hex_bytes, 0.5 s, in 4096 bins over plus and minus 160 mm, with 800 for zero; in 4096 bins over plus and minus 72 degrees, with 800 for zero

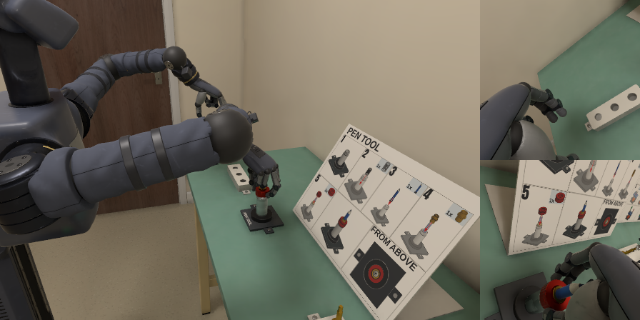R 66 465 790, 1 100 1, 83 0 -55, 32, tips 15 21 124, 24 68 126, 5 68 125, -10 43 56, -22 42 51. L -96 347 1066, 0 100 0, -95 0 -30, 50, tips 15 -14 124, 24 -79 126, 6 -79 125, -10 -40 66, -21 -39 59. Base. Camera 564, 0 43 90, 100 -1 0

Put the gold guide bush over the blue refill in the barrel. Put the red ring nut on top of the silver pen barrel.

8067FA801803802DE1D1B80080080080080080080080080080080080080080080080080080080080080079B800800800800800800800800800800800800800800800800800800
